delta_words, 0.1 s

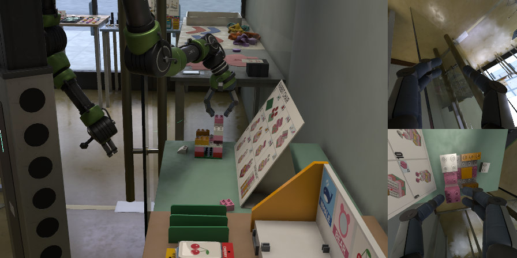R 101 528 1476, -5 100 -1, -100 -5 8, 32, tips 0 -24 144, 12 26 146, -12 26 146. L -324 712 1570, 8 78 62, -67 -42 61, 41, tips 0 29 145, 12 -28 147, -12 -28 147. Base. Camera 1436, 1 37 93, 100 -2 0

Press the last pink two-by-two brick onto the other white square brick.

R up 8 near 51 cw 9 tipright 1 open 6t500497501i500502500m500502500 L right 0 tipaway 0 open 1t500500500i500499500m500499500 B500500500
